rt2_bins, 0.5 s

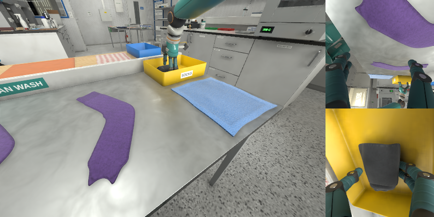R 697 -399 842, 36 -8 -93, -91 19 -37, 79, tips 0 -48 145, 12 47 147, -12 48 147. L 362 240 902, 0 -58 -81, 100 0 0, 126, tips 0 75 145, 12 -74 147, -12 -74 147. Base. Head -32 38. Camera 181 -46 1050, 67 -42 -62, -53 -85 0

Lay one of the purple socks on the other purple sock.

0 118 130 164 128 127 128 96 128 128 128 128 128 128 128 128 128 128 128 128 128 128 128 0 128 128 128 128 128 128 128 128 128 128 128 128 128 128
